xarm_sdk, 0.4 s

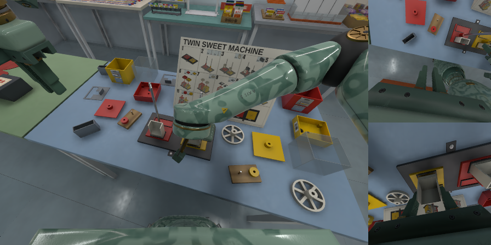R 425 -38 85, 39 -10 -92, 26 97 0, 49. L 415 289 301, -1 0 -100, -27 -96 0, 14. Base. Head 0 54. Camera 177 0 495, 59 0 -81, 0 -100 0
right.set_servo_cartesian([425.1, -37.6, 84.6, 179.8, 23.7, 164.8])
right.set_gripper_position(380)
left.set_servo_cartesian([415.2, 289.0, 301.0, 180.0, 0.4, -15.4])
left.set_gripper_position(107)
base.move(0.0, 0.0, 0.0)
head.move(0.1, 53.9)

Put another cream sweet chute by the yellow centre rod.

right.set_servo_cartesian([424.3, -37.3, 74.9, 179.9, 23.8, 164.9])
right.set_gripper_position(305)
left.set_servo_cartesian([415.1, 289.0, 301.1, 180.0, 0.4, -15.4])
base.move(-0.1, 0.0, 0.0)
